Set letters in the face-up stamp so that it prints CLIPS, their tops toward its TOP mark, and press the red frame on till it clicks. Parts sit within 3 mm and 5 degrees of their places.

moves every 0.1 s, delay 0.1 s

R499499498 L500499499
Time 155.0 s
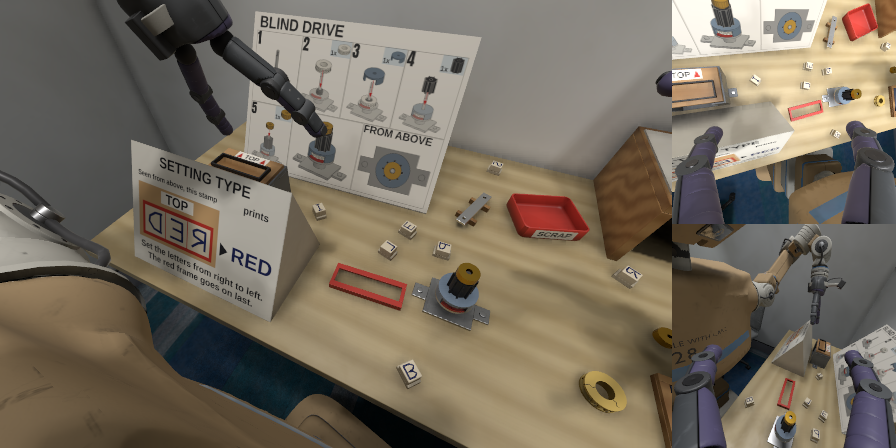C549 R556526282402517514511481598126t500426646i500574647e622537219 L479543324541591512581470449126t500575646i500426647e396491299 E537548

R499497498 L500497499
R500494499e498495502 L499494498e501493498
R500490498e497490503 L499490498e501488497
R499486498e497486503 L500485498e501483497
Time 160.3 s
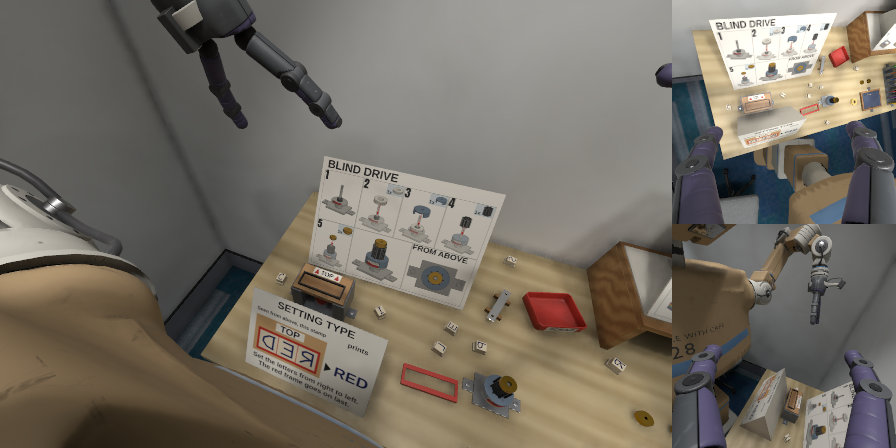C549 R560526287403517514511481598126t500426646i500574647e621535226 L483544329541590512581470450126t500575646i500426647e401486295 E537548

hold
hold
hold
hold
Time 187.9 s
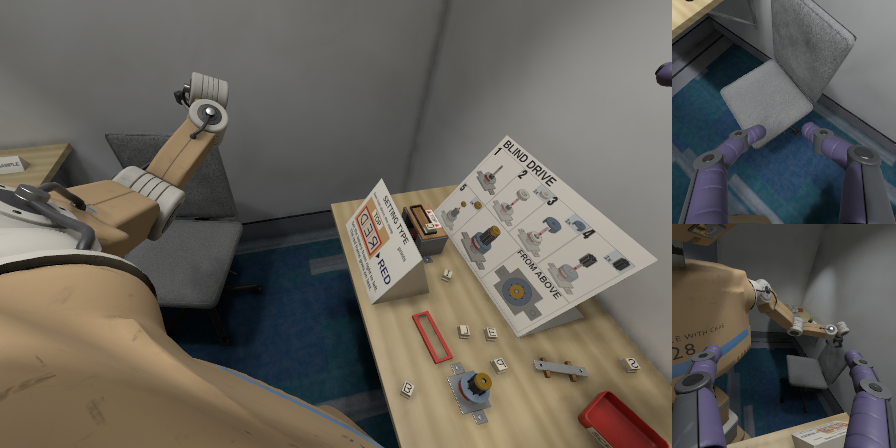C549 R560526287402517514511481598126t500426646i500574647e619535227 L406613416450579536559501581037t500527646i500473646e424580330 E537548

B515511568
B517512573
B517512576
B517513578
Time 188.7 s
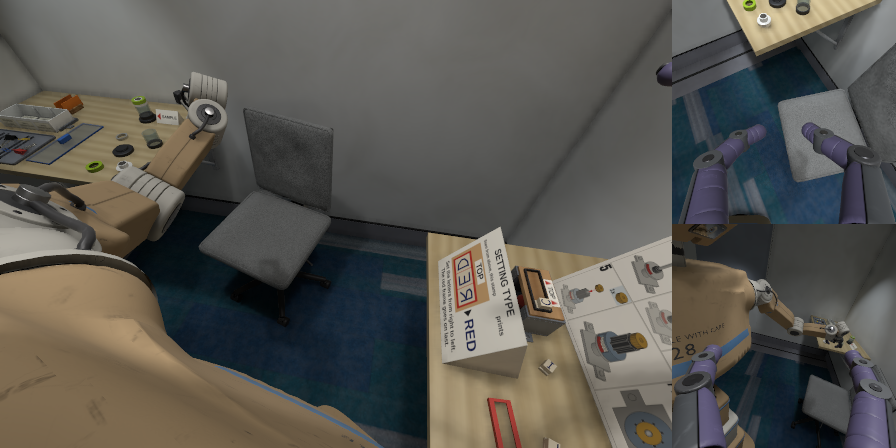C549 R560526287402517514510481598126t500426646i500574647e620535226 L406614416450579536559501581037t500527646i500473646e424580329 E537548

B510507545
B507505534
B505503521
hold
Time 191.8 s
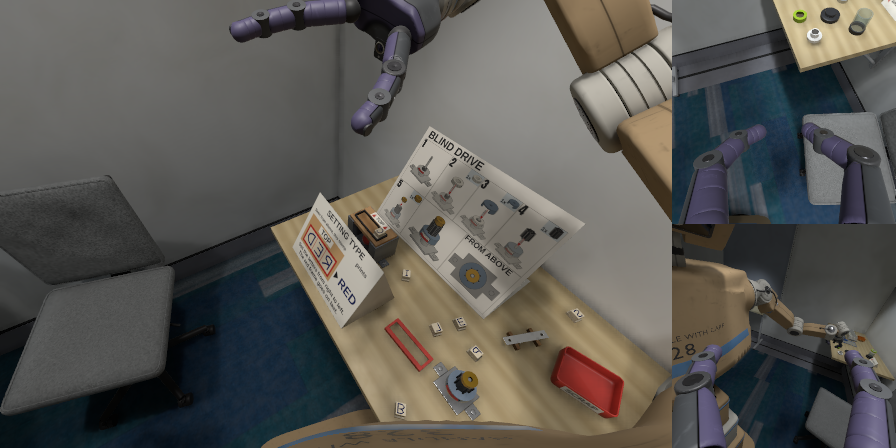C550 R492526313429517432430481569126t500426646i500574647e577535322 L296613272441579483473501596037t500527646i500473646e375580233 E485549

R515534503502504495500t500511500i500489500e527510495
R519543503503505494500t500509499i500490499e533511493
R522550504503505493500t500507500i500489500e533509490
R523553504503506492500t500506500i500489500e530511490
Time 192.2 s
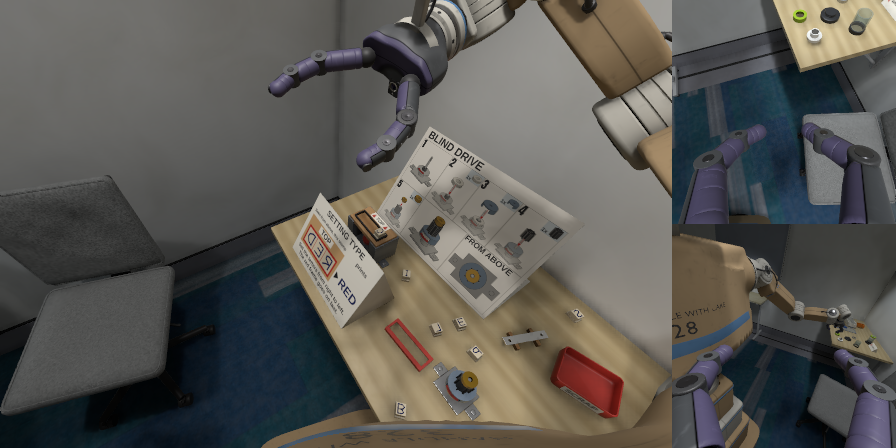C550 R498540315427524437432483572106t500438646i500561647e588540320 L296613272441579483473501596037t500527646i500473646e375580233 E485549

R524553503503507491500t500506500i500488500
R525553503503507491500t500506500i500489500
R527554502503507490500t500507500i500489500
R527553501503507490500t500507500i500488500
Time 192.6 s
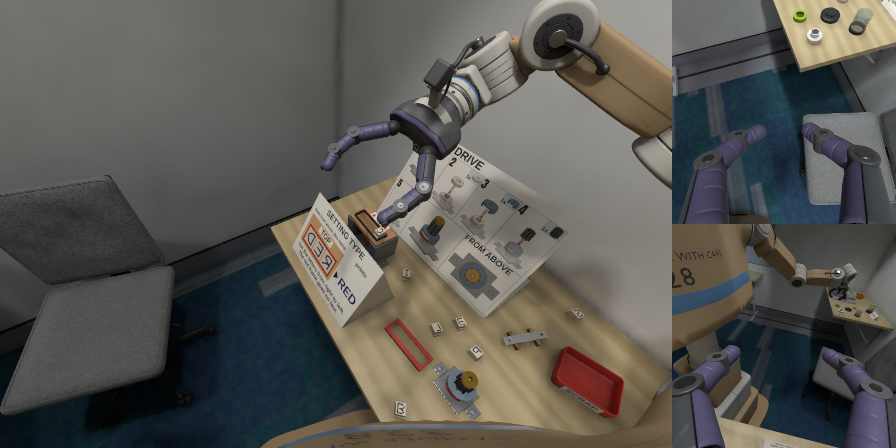C550 R507564317424536445438488578084t500446646i500547647e600546315 L296613272441579483473501596037t500527646i500473646e375580233 E485549

R528554500502507490500t500508500i500488500
R529553500502507490500t500508500i500488500
R529552500502507490500t500508500i500489500
R529551499503508490500t500508500i500495500
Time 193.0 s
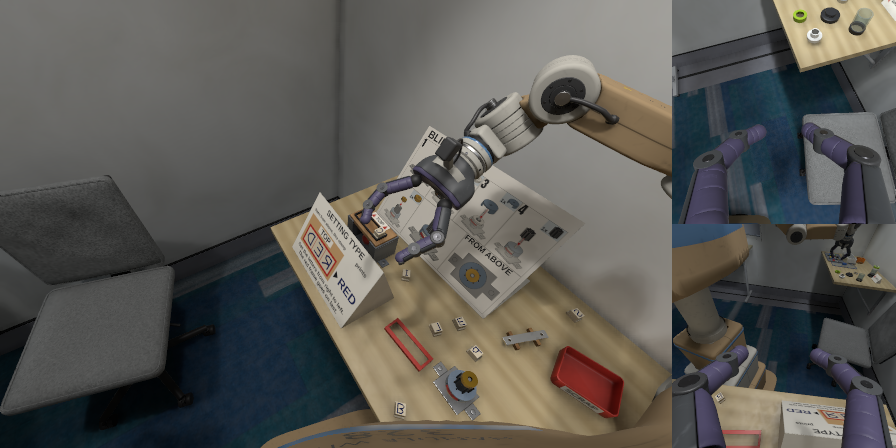C550 R519588318425548454445494584062t500455646i500534647e609552308 L296613272441579483473501596037t500527646i500473646e375580233 E485549

R530551499503508490500t500511500i500496500
R530550499503508490500t500512500
R531551498503508489500t500503499i500493498
R532552497503509489500t500512497i500479494
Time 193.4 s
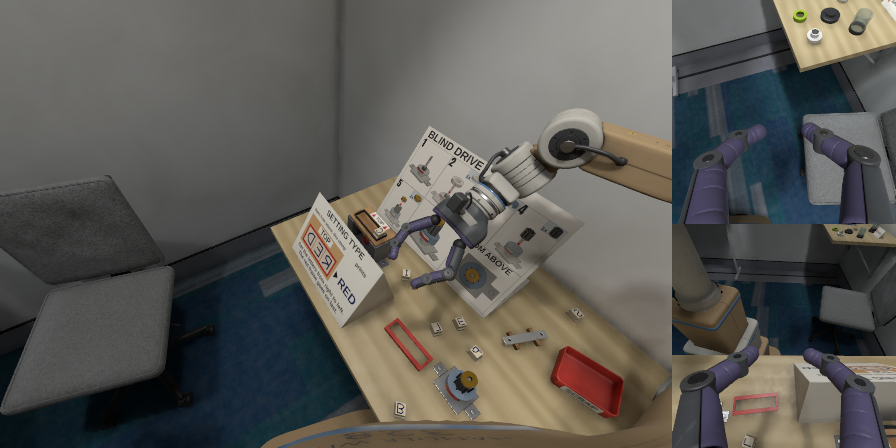C549 R531611319428560465455498589044t500467646i500528647e616556301 L296613272441579483473501596037t500527646i500473646e375580233 E485549

R532551497503509489500t500504499i500494499
R532550497503509489500t500513497i500487496
R532550496504508489500t500498502i500512503
R531548496504508489500
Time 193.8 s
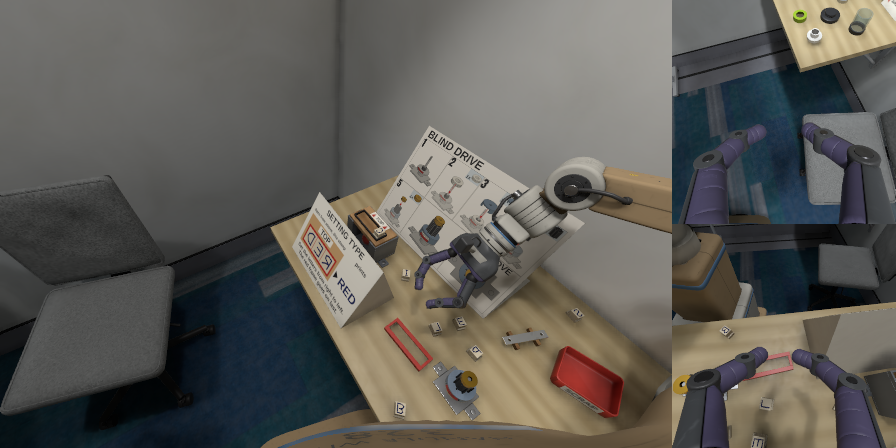C549 R547637318436573477468501595020t500478644i500515644e622561293 L296613272441579483473501596037t500527646i500473646e375580233 E485549

R528546496504507490500t500494502
R523540497503506492500
R515531497502504495500e497508499
R507522498502502497500
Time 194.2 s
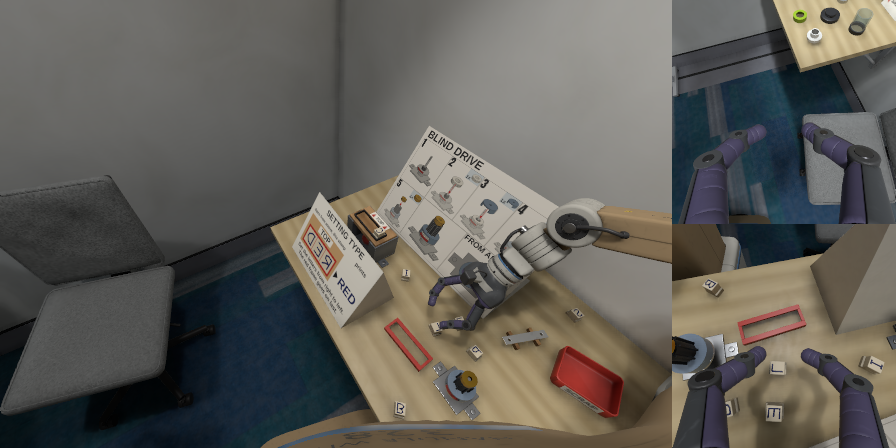C549 R557654318443581485476501597037t500473646i500526646e622564291 L296613272441579483473501596037t500527646i500473646e375580233 E485549

R503511499
hold
hold
hold
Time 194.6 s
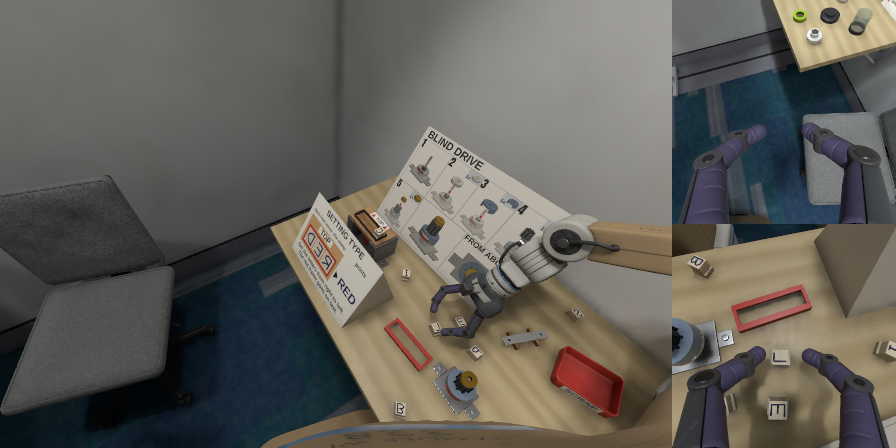C549 R559661317445583487478500597037t500473646i500527647e621566291 L296613272441579483473501596037t500527646i500473646e375580233 E485549

hold
hold
R500497499
hold
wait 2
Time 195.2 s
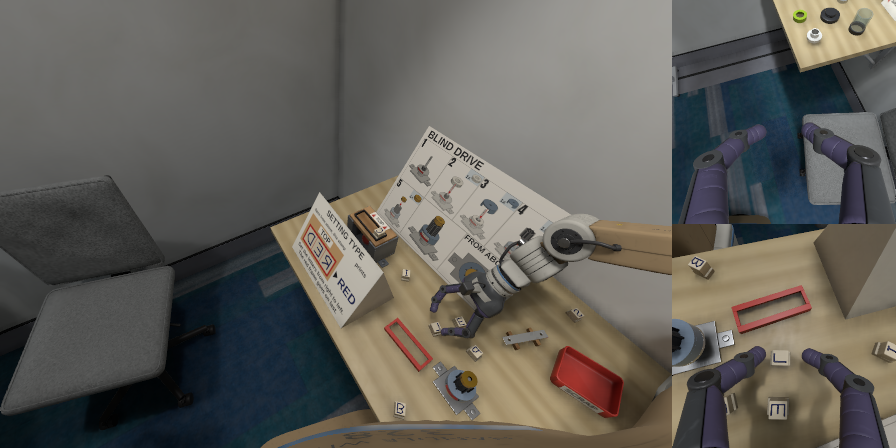C549 R559660317445583488478500597037t500473646i500527647e622566291 L296613272441579483473501596037t500527646i500473646e375580233 E485549

R501507498t500502499i500496499
R502514496t500507498i500489497
R501515496t500503499i500495499
R501512498t500507499i500490498
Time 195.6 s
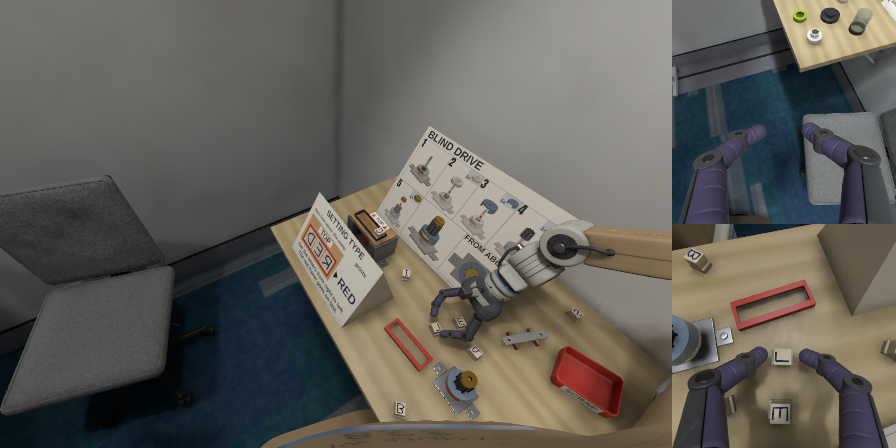C549 R559665316445583487478500597026t500477644i500520645e620569291 L296613272441579483473501596037t500527646i500473646e375580233 E485549

R500509499t500497502i500506502
R500506499
R501503499
R501501499t500498500
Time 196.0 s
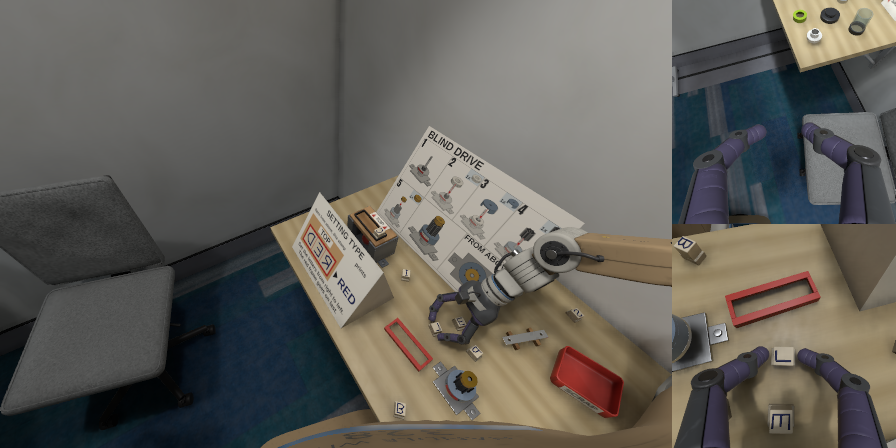C549 R559668316445583487478500597031t500475646i500523646e619570291 L296613272441579483473501596037t500527646i500473646e375580233 E485549

Ri500501500
hold
Rt500505500i500495500
hold
Rt500505500i500495500
Rt500505500i500495500
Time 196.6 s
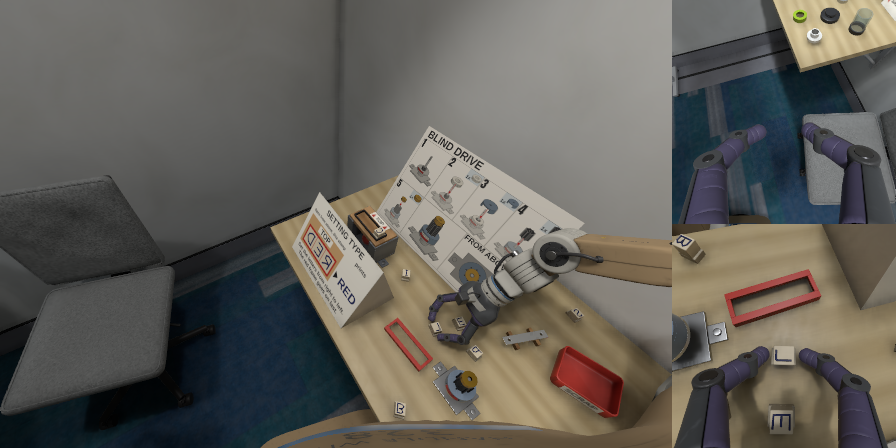C549 R559669316445583488478500598028t500478646i500522647e619571291 L296613272441579483473501596037t500527646i500473646e375580233 E485549

Rt500505500i500495500
Rt500505500i500495500
Rt500501500i500499500
Rt500505498i500492497
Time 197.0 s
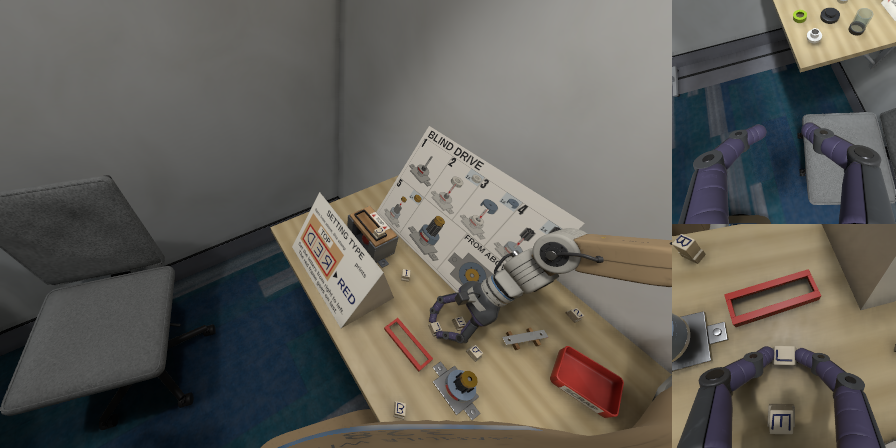C549 R559669316445583488478500598019t500483646i500518647e619571291 L296613272441579483473501596037t500527646i500473646e375580233 E485549

Rt500509496i500485494
Rt500513494i500480491
R500497499i500481492
R499488501i500481492
R498478505500501499500
R492472515500506498500
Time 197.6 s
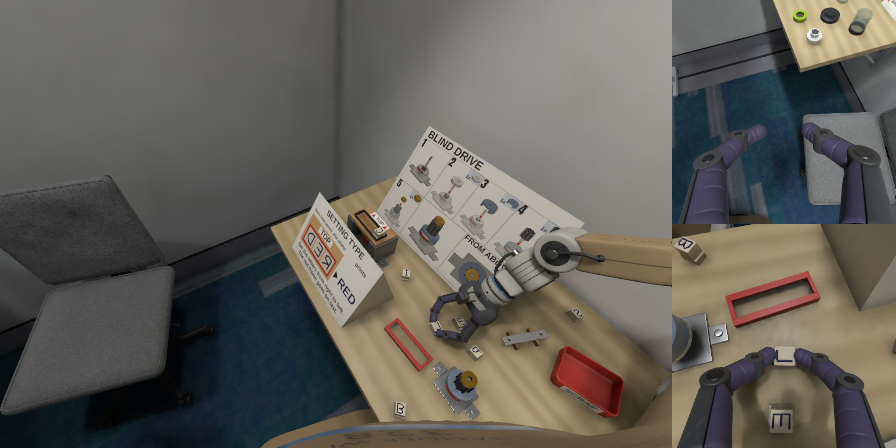C549 R559667317445583488478500598016t500484645i500517646e619570291 L296613272441579483473501596037t500527646i500473646e375580233 E485549

R484472527501510497500
R479473537502513497500
R476474542503516497500
R475473544503518498500
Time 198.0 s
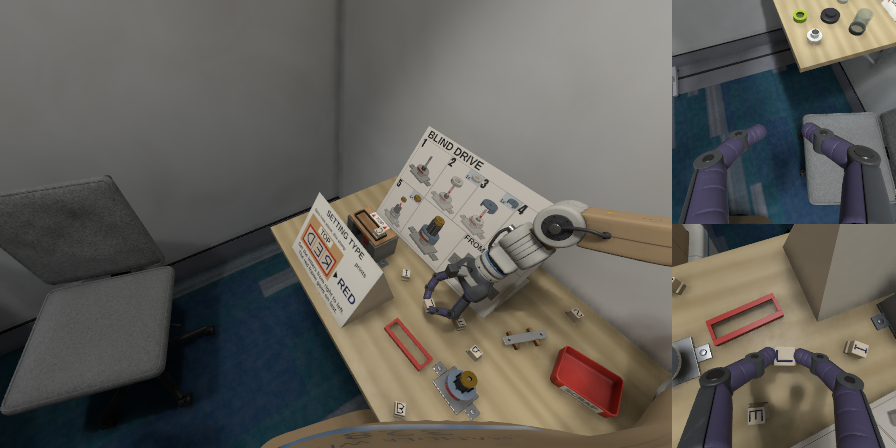C549 R553656328448585496491499600016t500484645i500517646e619566294 L296613272441579483473501596037t500527646i500473646e375580233 E485549

R475472543504520498500e485497517
R476472541504521499500
R476470543504523500500
R476471542504525501500
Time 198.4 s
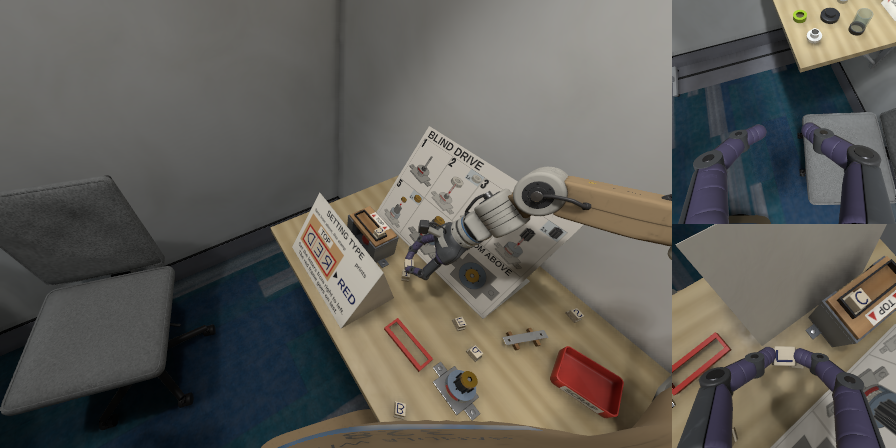C550 R542644347452586515520494598016t500484645i500517646e613566300 L296613272441579483473501596037t500527646i500473646e375580233 E485549

R475471542504528503500
R476478540503532504500
R478487537501535505500
R481501528498533506500e462528506
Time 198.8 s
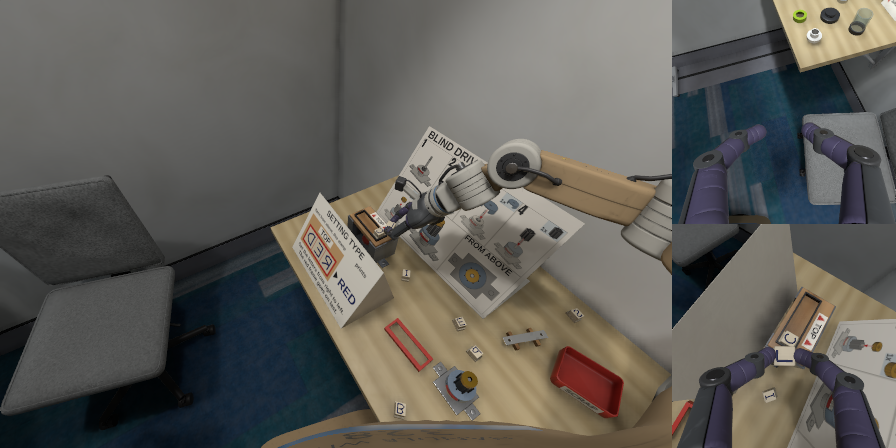C550 R532633366460584537558492581016t500484645i500517646e603567307 L296613272441579483473501596037t500527646i500473646e375580233 E485549

R487515517496528505500e462539495
R494522507497518503500e472534490
R499521501499509501500e484523490
R502513498
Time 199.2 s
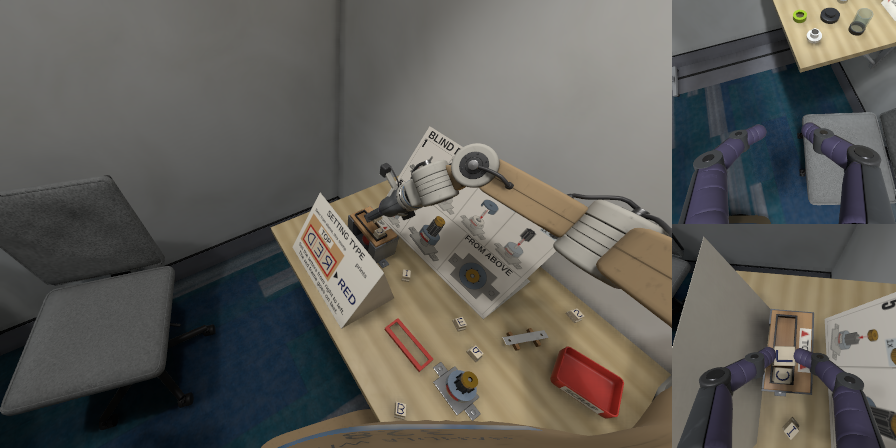C550 R526637376471583547585500553016t500484645i500517646e590579307 L296613272441579483473501596037t500527646i500473646e375580233 E485549

R502504498
hold
hold
hold
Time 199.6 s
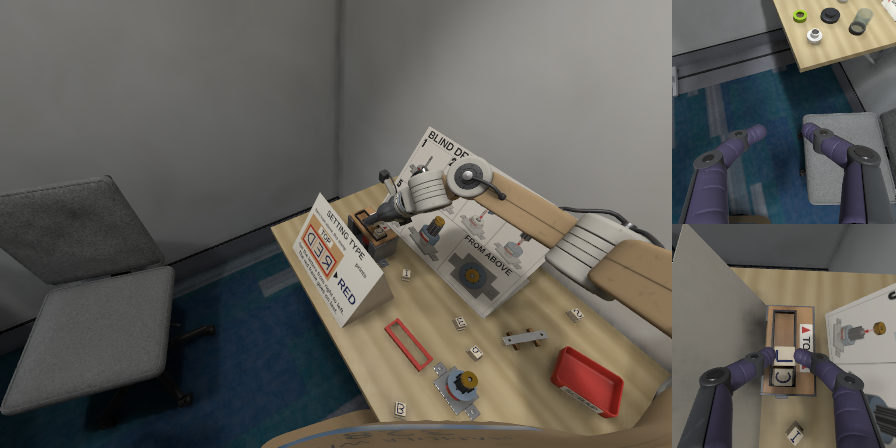C550 R526641376472583548586500550016t500484645i500517646e588582305 L296613272441579483473501596037t500527646i500473646e375580233 E485549

hold
R502499498
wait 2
R501499499
hold
R501500499
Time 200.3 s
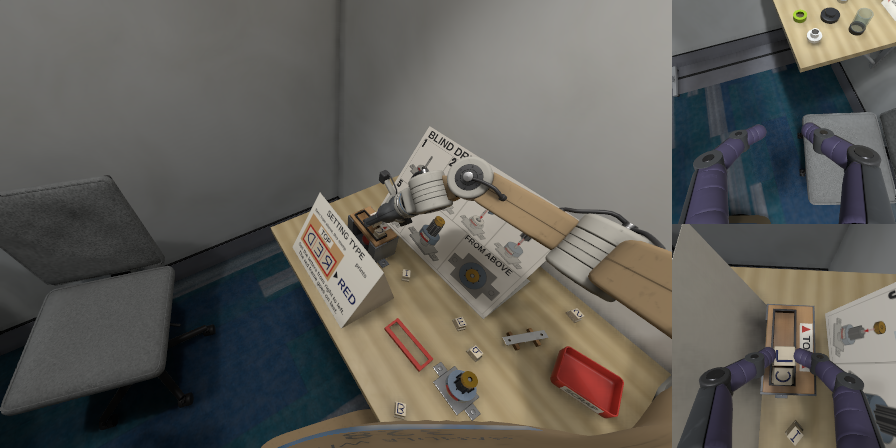C550 R526641375472583548586500550016t500484645i500517646e589582305 L296613272441579483473501596037t500527646i500473646e375580233 E485549

R500504498502501497500e494506497
R499508497505502494500e491512494
R500508497505502493500e491511494
R501506498504501494500e492508496
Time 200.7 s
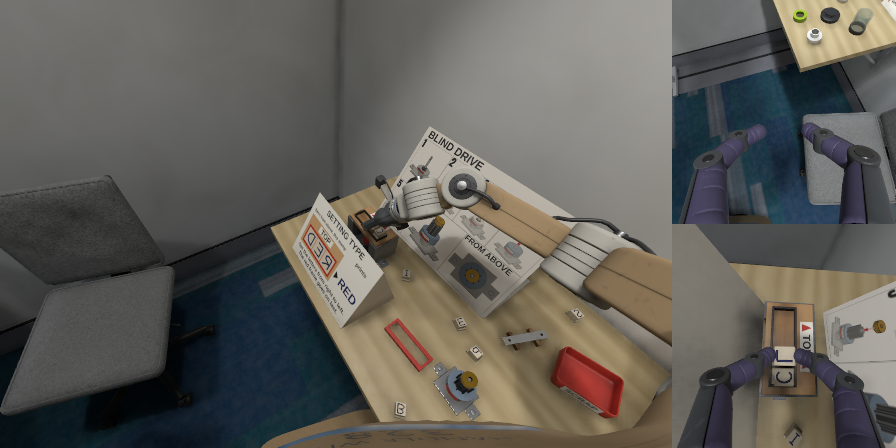C550 R525644375477583552587493549016t500484645i500517646e587584303 L296613272441579483473501596037t500527646i500473646e375580233 E485549

R500504499e494506497
R501503499501500499500e496505497
R501501499e496504497
R500500498e496504497
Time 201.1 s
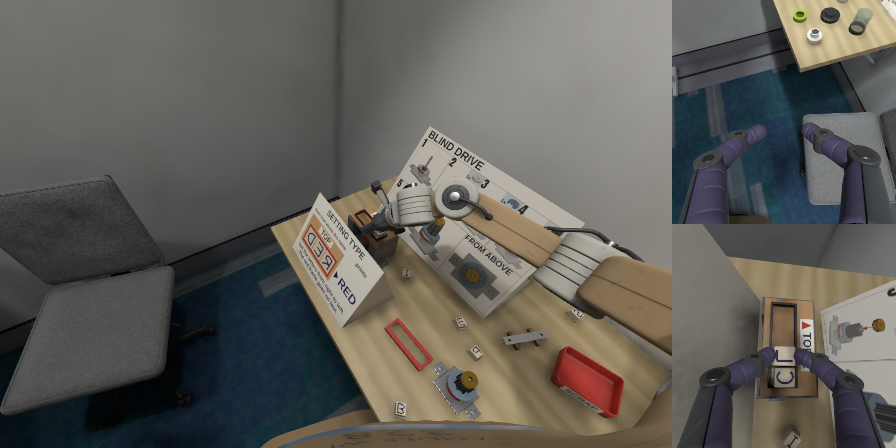C550 R525646375481582554587488548016t500484645i500517646e585588302 L296613272441579483473501596037t500527646i500473646e375580233 E485549

R501502498498500503500e497504497
R503503499497500506500e499504497
R504503499496500507500
R504502499496500507500e499503497
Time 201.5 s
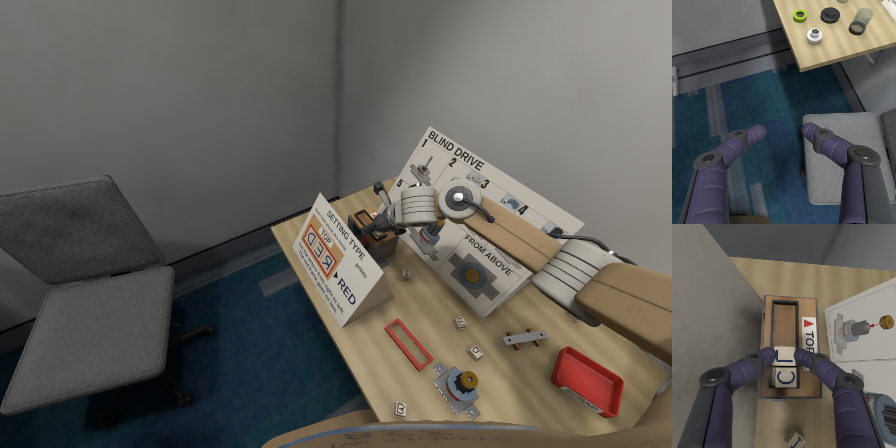C550 R525647375477583551587494549016t500484645i500517646e585589300 L296613272441579483473501596037t500527646i500473646e375580233 E485549

Re497504496
R502500499
hold
hold
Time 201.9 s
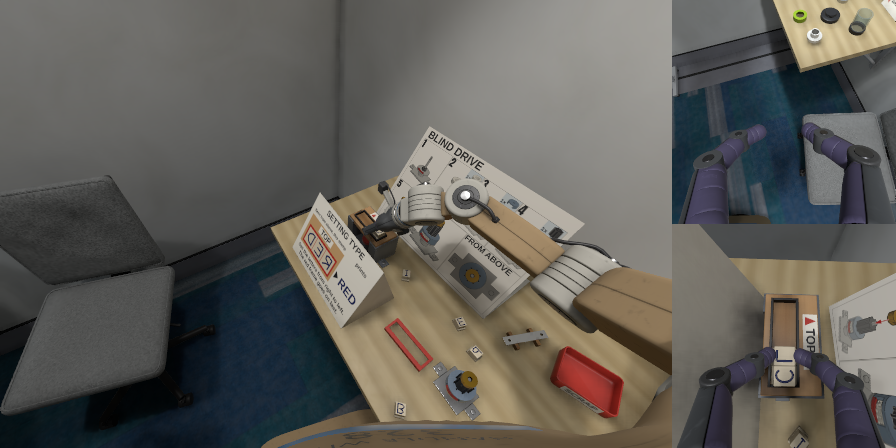C549 R526648375473583549587500549016t500484645i500517646e585591298 L296613272441579483473501596037t500527646i500473646e375580233 E485549

hold
Rt500506498i500490497
Rt500501500i500500501
R501499499t500498500i500502500
Rt500496500i500505500
Rt500491500i500509500
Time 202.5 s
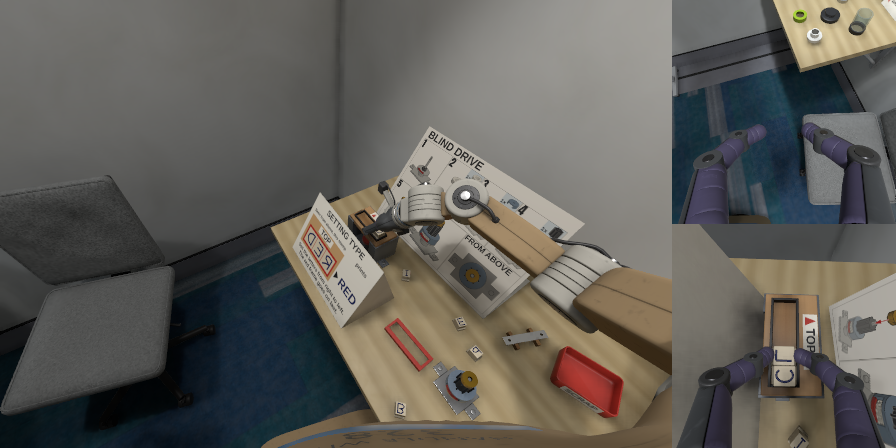C549 R526648375473583549587500549019t500482646i500517646e585591298 L296613272441579483473501596037t500527646i500473646e375580233 E485549

Rt500491500i500511500
Rt500494500i500509501
Ri500504500
Ri500500501
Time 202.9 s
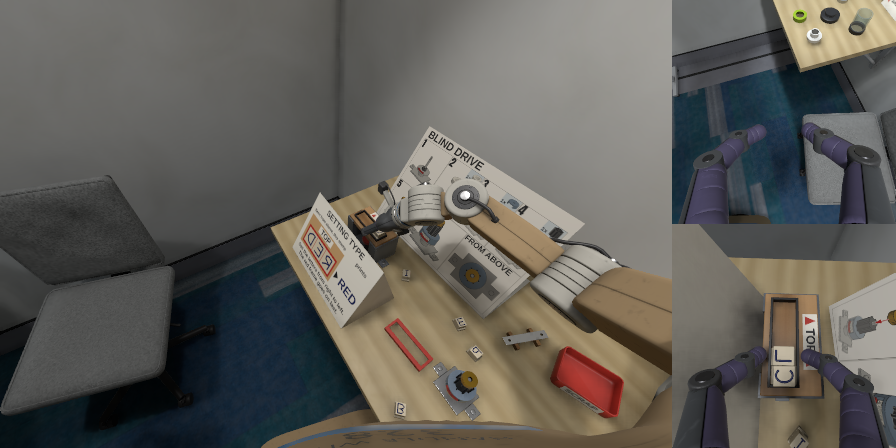C550 R526648375473583549587500549037t500473646i500527646e585591298 L296613272441579483473501596037t500527646i500473646e375580233 E485549

R501497499i500499500
R501493499
R501487499e497501501
R503480497500497500500e497502499
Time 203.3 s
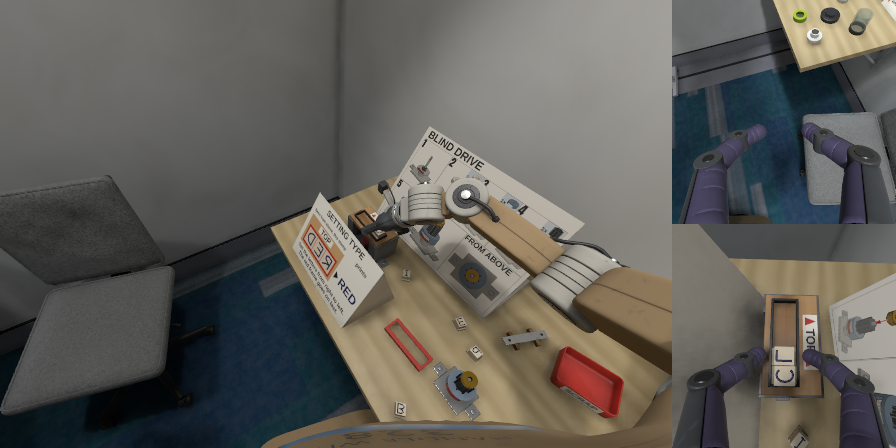C550 R526647375473583549587500549038t500473646i500527647e585591298 L296613272441579483473501596037t500527646i500473646e375580233 E485549

R506473495501492501500e502499500
R513475489502484500500
R522486480501475499500
R530499473500470499500e535486497
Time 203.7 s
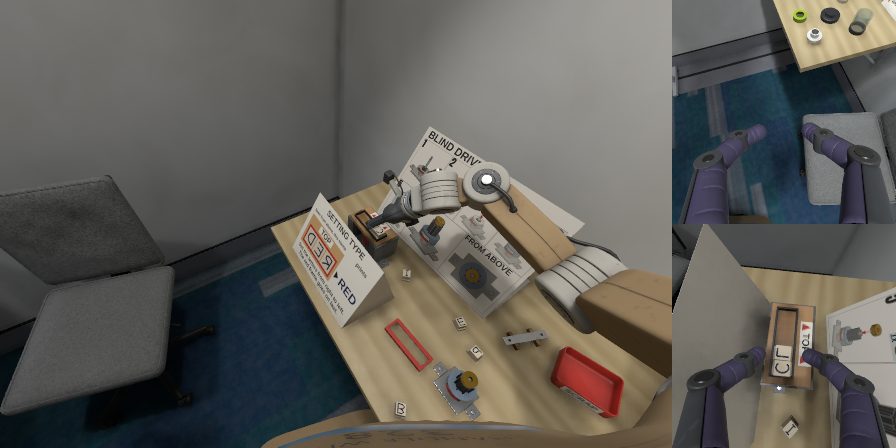C550 R528638372467582547581499559038t500473646i500527646e588591298 L296613272441579483473501596037t500527646i500473646e375580233 E485549

R534510469498469499500e536485494
R534521468497470500500
R530531472497473500500
R523536478498477501500
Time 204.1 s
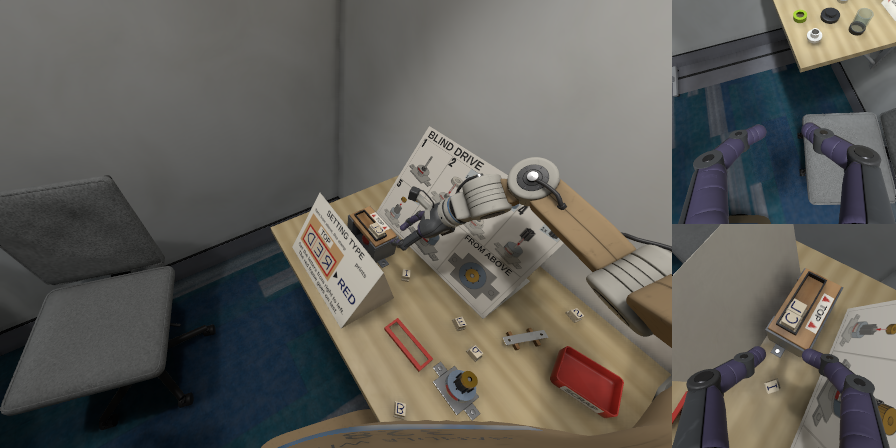C549 R540642360452583528548499588038t500473646i500527646e601586294 L296613272441579483473501596037t500527646i500473646e375580233 E485549

R516536484499483501500
R510532489500489501500
R504523494500494500500
R502514497
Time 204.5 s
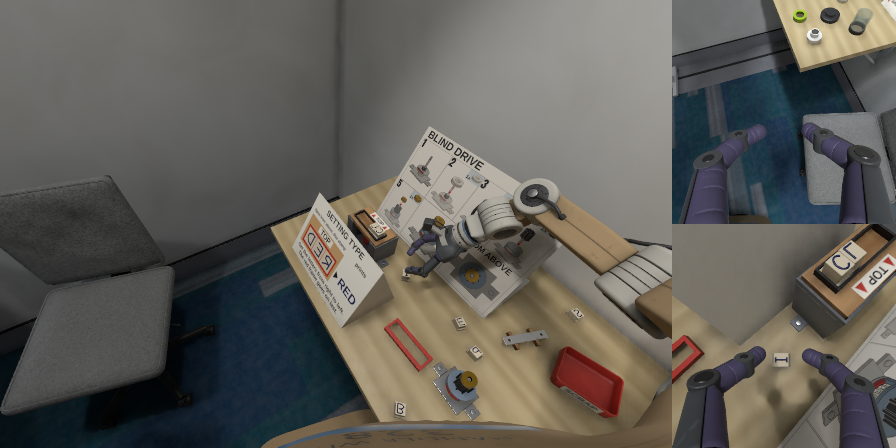C550 R547658352445583512523501597038t500473646i500527646e601586295 L296613272441579483473501596037t500527646i500473646e375580233 E485549

hold
R501500499
hold
hold
R500505499t500502500i500497500
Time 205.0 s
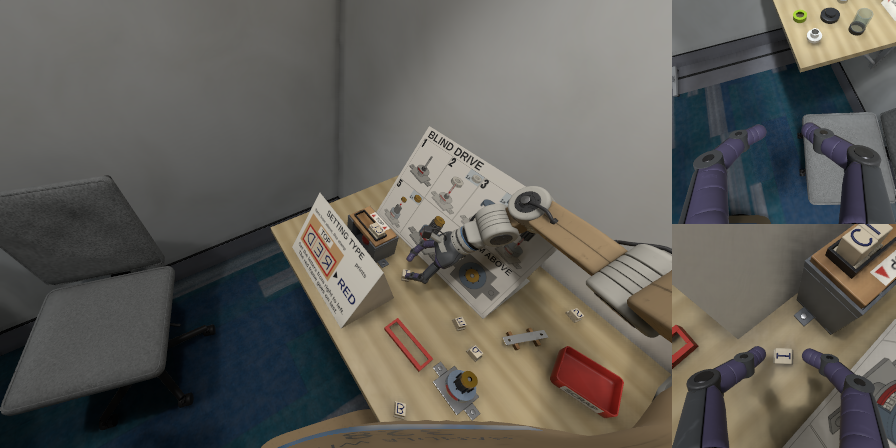C550 R548661352445583512522501598038t500473646i500527646e600586295 L296613272441579483473501596037t500527646i500473646e375580233 E485549

R500512499t500506499i500491498
R500513499t500502499i500496499
R500511499t500499500i500501500
R500508499i500504501
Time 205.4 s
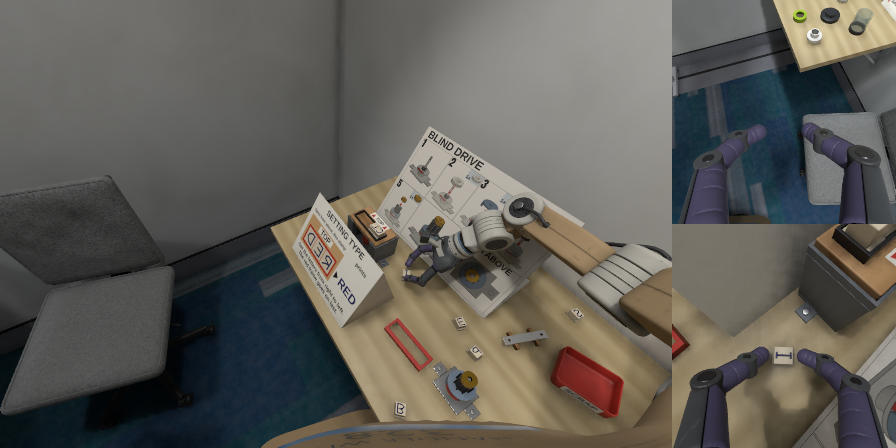C550 R548666352445583512522501598029t500476645i500522645e598587296 L296613272441579483473501596037t500527646i500473646e375580233 E485549

R500505499
hold
hold
R501499499
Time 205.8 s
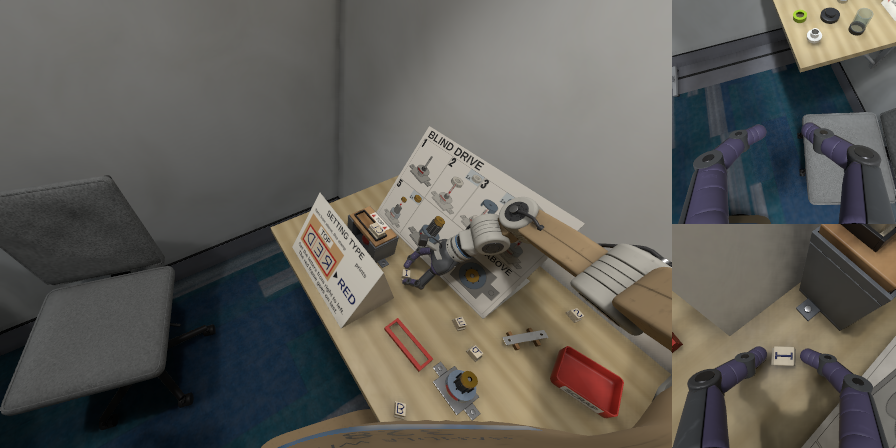C550 R547669352445583512522501598034t500474646i500525646e596588296 L296613272441579483473501596037t500527646i500473646e375580233 E485549

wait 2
Rt500504500i500496500
hold
Ri500496500
Rt500504500i500496500
Rt500504500i500496500
Ri500496500
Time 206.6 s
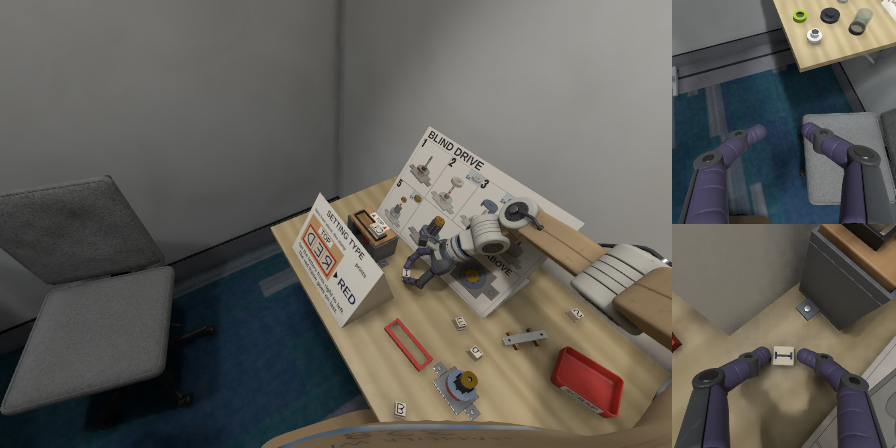C550 R547669352445583512522501598026t500478646i500521646e596588296 L296613272441579483473501596037t500527646i500473646e375580233 E485549

Rt500504500i500496500
Rt500504500i500496500
Rt500501500i500498499
Rt500505498i500490496
Rt500510496i500483493
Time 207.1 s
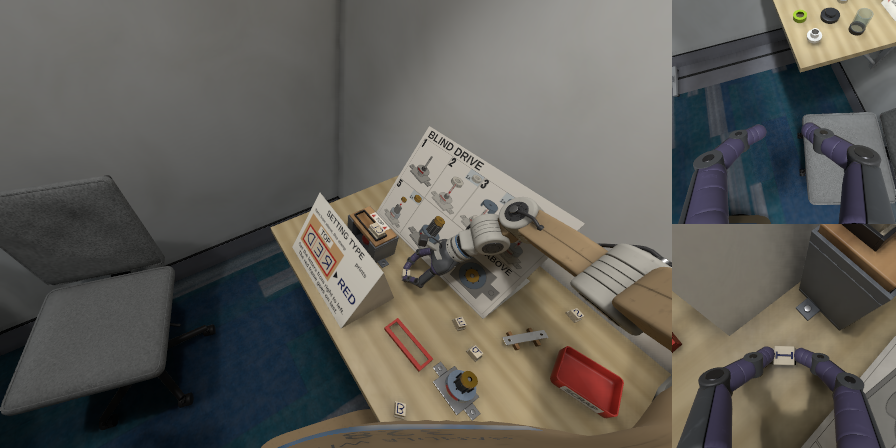C550 R547669352445583512522501598019t500482646i500518647e596588296 L296613272441579483473501596037t500527646i500473646e375580233 E485549

Rt500512495i500482493
R501496499t500512495i500482493
R501487499
R500477500500502500500
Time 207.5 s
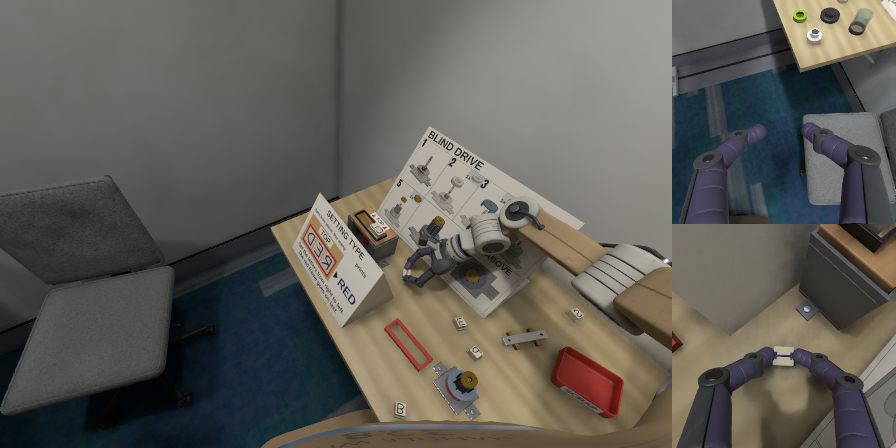C550 R547668352445583512522501598016t500483645i500516646e597587296 L296613272441579483473501596037t500527646i500473646e375580233 E485549

R499464503500505499500
R498455507500509499500
R494450513500514500500
R489449519501518500500
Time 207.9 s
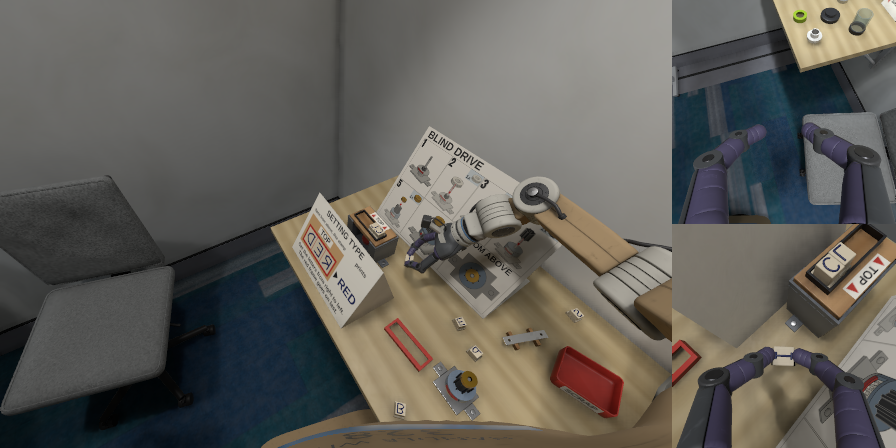C549 R547652355448584518532500595016t500483645i500516646e602586294 L296613272441579483473501596037t500527646i500473646e375580233 E485549

R481454525502520500500
R474462529503522501500
R467471534503525501500
R464484534502527501500
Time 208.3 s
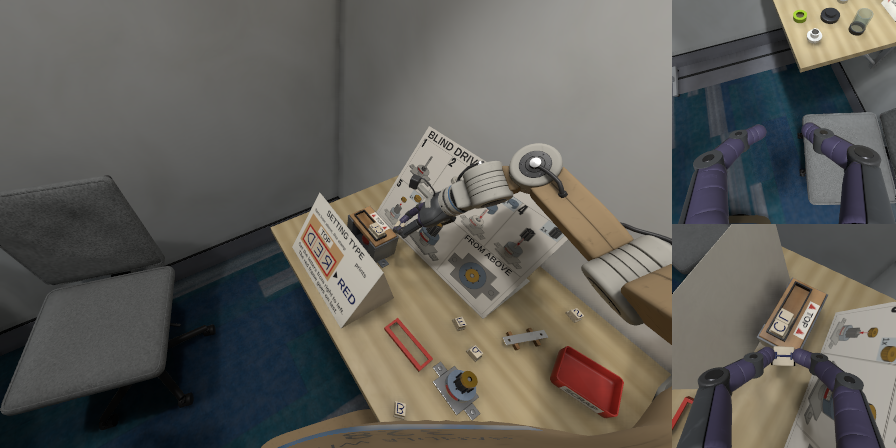C549 R537634367456583536560497580016t500483645i500516646e599585298 L296613272441579483473501596037t500527646i500473646e375580233 E485549

R465501528500527501500
R472516518498524501500
R485521508498516501500
R494519502499508500500
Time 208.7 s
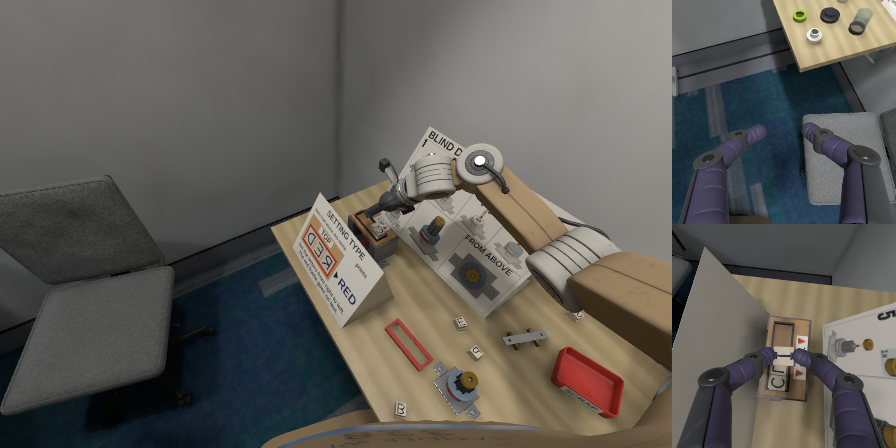C550 R524636379470583547584500554016t500483645i500516646e583587303 L296613272441579483473501596037t500527646i500473646e375580233 E485549

R500512499501503500500
hold
hold
hold
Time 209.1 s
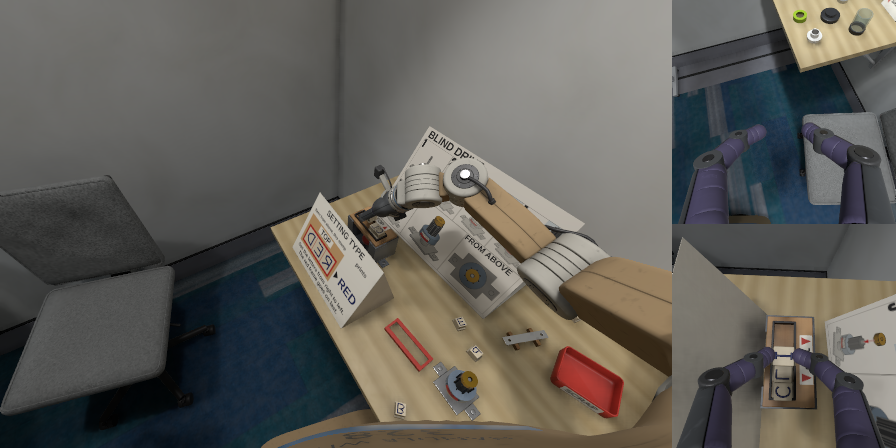C550 R523640379472583549587500550016t500483645i500516646e580589302 L296613272441579483473501596037t500527646i500473646e375580233 E485549

R501505500501499497500
R500511500503499494500
R500510499504499493500
R500507498504500494500
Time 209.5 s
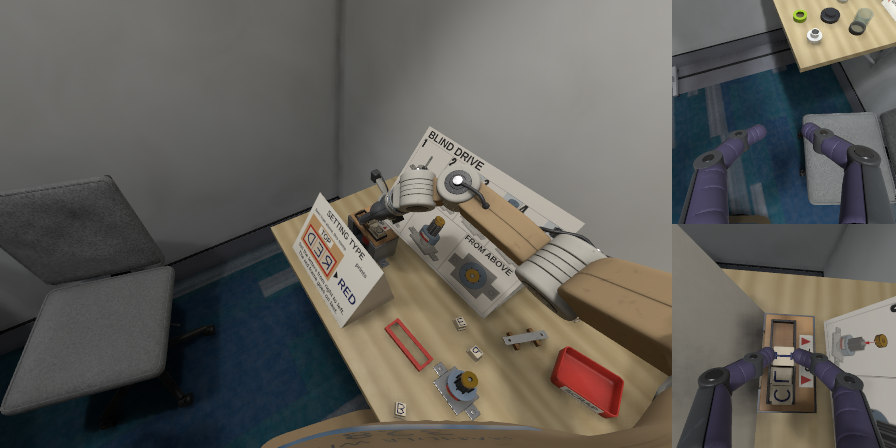C550 R523644379477583551586493551016t500483645i500516646e580589302 L296613272441579483473501596037t500527646i500473646e375580233 E485549

R501504499
R501503499501500499500
R501501499
R500500498500500501500
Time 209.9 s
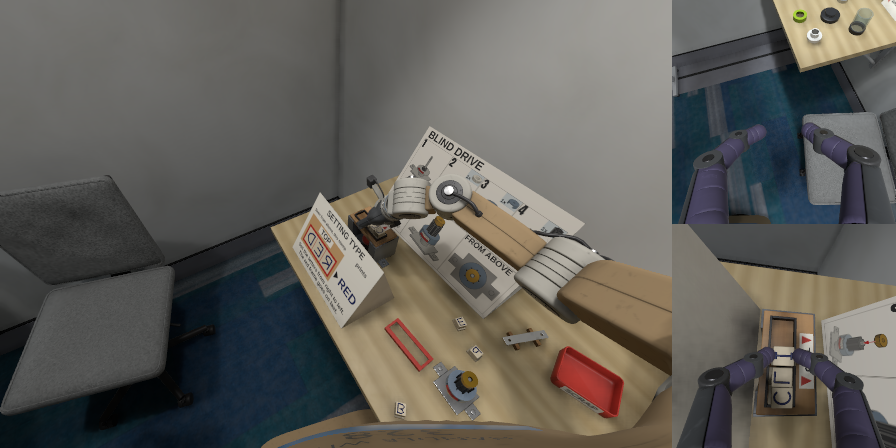C550 R523646380480583553586488550016t500483645i500516646e579590301 L296613272441579483473501596037t500527646i500473646e375580233 E485549

R501501498498500503500
R503503499496500506500
R504503500496500507500e502496503
R504502499497500507500
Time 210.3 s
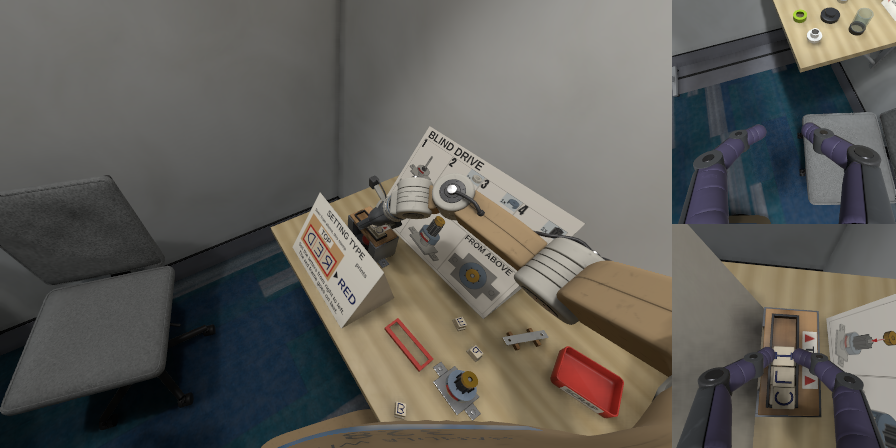C550 R523647379476583550586495551016t500483645i500516646e579590301 L296613272441579483473501596037t500527646i500473646e375580233 E485549

hold
R502500499499500502500
hold
hold
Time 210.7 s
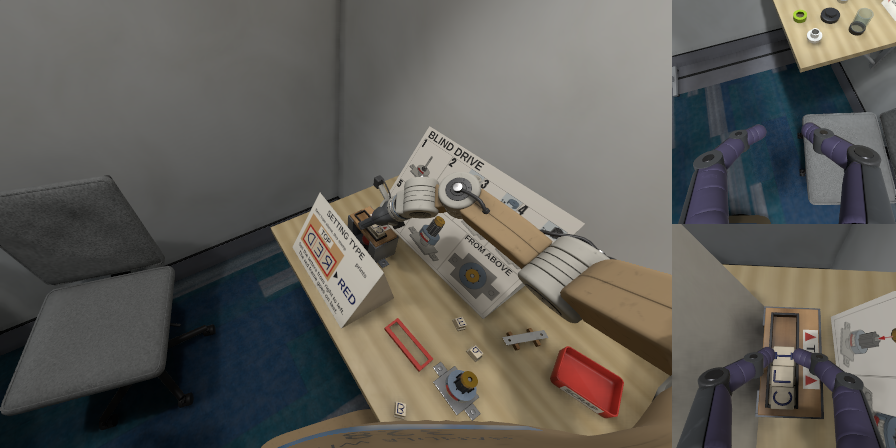C549 R523648379471583548586501551016t500483645i500516646e581590301 L296613272441579483473501596037t500527646i500473646e375580233 E485549

hold
Rt500506498i500491497
Rt500501500i500499500
Rt500498500i500502500
Rt500496500i500504500
Rt500491500i500509500
Rt500490500i500511500
